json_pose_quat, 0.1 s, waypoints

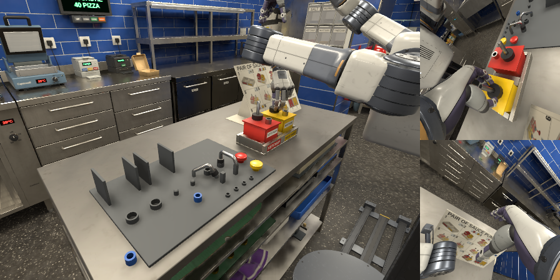R 622 -126 446, 0 0 -100, 100 0 0, 96, tips 15 -12 123, 21 106 124, 4 106 125, -13 107 122, -28 104 102. L 466 5 133, 0 0 -100, 76 -65 0, 31, tips 15 -24 123, 23 -72 125, 5 -68 125, -10 -43 56, -22 -41 51. Base. Camera -23 786 421, 67 -59 -45, -66 -75 0
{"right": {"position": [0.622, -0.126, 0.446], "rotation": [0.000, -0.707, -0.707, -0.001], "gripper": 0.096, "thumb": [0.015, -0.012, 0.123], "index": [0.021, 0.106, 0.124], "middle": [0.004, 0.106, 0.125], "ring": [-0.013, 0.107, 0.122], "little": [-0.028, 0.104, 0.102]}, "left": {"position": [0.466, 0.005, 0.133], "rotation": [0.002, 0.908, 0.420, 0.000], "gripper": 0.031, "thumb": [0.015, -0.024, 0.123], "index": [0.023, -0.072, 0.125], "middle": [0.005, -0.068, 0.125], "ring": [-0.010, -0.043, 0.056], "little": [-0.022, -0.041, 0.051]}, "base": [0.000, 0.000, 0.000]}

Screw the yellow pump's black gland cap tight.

{"right": {"position": [0.623, -0.125, 0.445], "rotation": [0.000, -0.707, -0.707, 0.000]}, "left": {"rotation": [0.000, 0.907, 0.420, -0.001], "gripper": 0.016, "thumb": [0.011, -0.047, 0.117], "index": [0.022, -0.059, 0.122], "middle": [0.006, -0.061, 0.122], "little": [-0.021, -0.041, 0.051]}}
